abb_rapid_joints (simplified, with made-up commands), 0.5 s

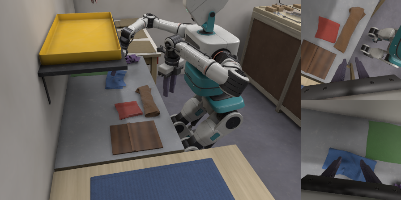R joints 100 41 -95 97 -103 78 -121, 581 -191 64, 40 -1 -92, -2 -100 0, 75. L joints 118 64 -92 123 116 -98 5, 343 244 142, 0 -9 -100, -83 -55 5, 35. Torso joints 211. Base. Camera 657 1172 756, -19 -80 -56, -97 22 1
T_ROB_R: MoveAbsJ [100.0,40.8,-95.3,97.5,-102.7,77.7,-120.5], v10, fine, tool0;
T_ROB_R: g_MoveTo 74.7;
T_ROB_L: MoveAbsJ [117.7,64.2,-91.9,122.5,115.6,-98.4,4.9], v10, fine, tool0;
T_ROB_L: g_MoveTo 34.8;
Set_torso [211.3];
Set_base [0.0,0.0,0.0];

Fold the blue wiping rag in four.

T_ROB_R: MoveAbsJ [100.1,42.4,-95.2,99.1,-102.7,77.7,-120.7], v20, fine, tool0;
T_ROB_R: g_MoveTo 62.7;
T_ROB_L: MoveAbsJ [116.9,60.0,-91.3,122.2,114.8,-96.5,6.3], v40, fine, tool0;
T_ROB_L: g_MoveTo 31.8;
